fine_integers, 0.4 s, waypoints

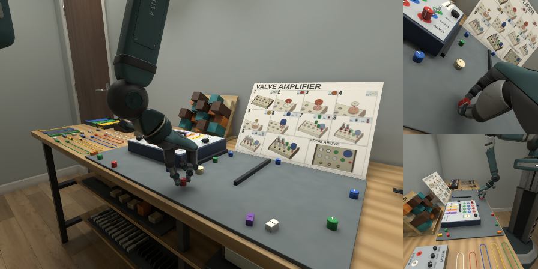R 361 -242 37, 3 -3 -100, 75 -66 4, 4, tips 15 33 125, 15 61 126, 6 44 68. Base. Camera -104 -406 266, 94 23 -23, 24 -97 -1
36127,-24176,3670,28246,12877,267,422,1517,3333,12513,1531,6089,12623,598,4423,6760,0,0,0

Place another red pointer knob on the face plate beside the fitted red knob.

47529,-16714,9698,26093,16900,288,0,1539,3981,12360,1602,5460,12462,588,4414,6688,-4,0,3
